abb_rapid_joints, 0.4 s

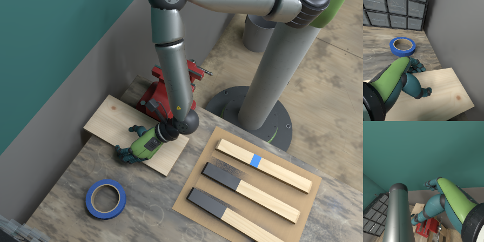R joints 143 4 -90 131 -127 65 8, 280 219 436, 12 91 -39, 99 -11 4, 96, tips 15 -12 123, 21 106 124, 4 106 125, -13 107 122, -28 104 102. L joints 105 26 133 109 151 66 111, 394 629 38, 71 -20 -67, -15 -98 13, 55, tips 15 -13 124, 21 -80 126, 4 -85 125, -13 -87 122, -27 -87 108. Camera 130 941 1012, 12 -40 -91, -93 -36 4
T_ROB_R: MoveAbsJ [142.6,4.1,-90.1,131.0,-127.5,65.4,8.1], vmax, fine, tool0;
T_ROB_R: g_MoveTo 96.0;
T_ROB_R: Set_thumb [14.9,-12.0,123.1];
T_ROB_R: Set_index [21.1,105.6,124.2];
T_ROB_R: Set_middle [3.9,106.3,125.3];
T_ROB_R: Set_ring [-12.6,106.7,121.6];
T_ROB_R: Set_little [-28.1,104.3,102.2];
T_ROB_L: MoveAbsJ [105.3,26.3,132.5,109.2,150.8,65.5,110.8], vmax, fine, tool0;
T_ROB_L: g_MoveTo 54.9;
T_ROB_L: Set_thumb [14.6,-13.1,124.1];
T_ROB_L: Set_index [21.0,-80.5,125.6];
T_ROB_L: Set_middle [4.3,-85.5,125.4];
T_ROB_L: Set_ring [-12.6,-86.6,121.6];
T_ROB_L: Set_little [-27.3,-87.0,108.3];

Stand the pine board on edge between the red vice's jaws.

T_ROB_R: MoveAbsJ [141.1,11.6,-91.5,136.1,-128.8,63.9,6.1], vmax, fine, tool0;
T_ROB_L: MoveAbsJ [108.0,24.7,130.0,111.4,148.4,65.2,113.1], vmax, fine, tool0;
T_ROB_L: g_MoveTo 38.1;
T_ROB_L: Set_thumb [14.7,-13.1,124.2];
T_ROB_L: Set_index [21.0,-80.6,125.6];
T_ROB_L: Set_middle [3.6,-72.7,123.6];
T_ROB_L: Set_ring [-12.7,-72.1,120.6];
T_ROB_L: Set_little [-27.3,-78.0,110.3];
